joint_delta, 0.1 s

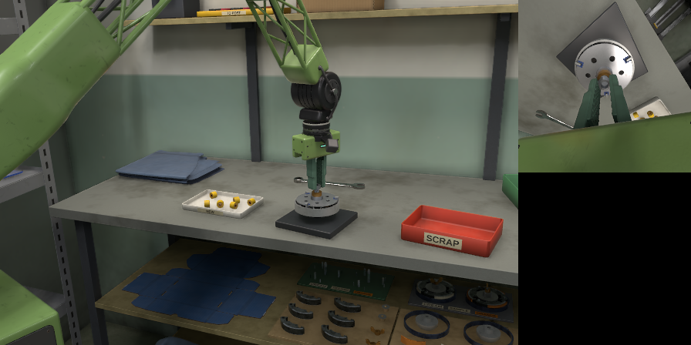R joints 0 48 98 0 34 -78, 899 0 91, 0 0 -100, -98 21 0, 17. Torso joints 725. Base. Camera -60 -734 511, 69 66 -30, 68 -73 -4

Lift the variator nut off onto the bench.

R500500500499501301483 B500500500
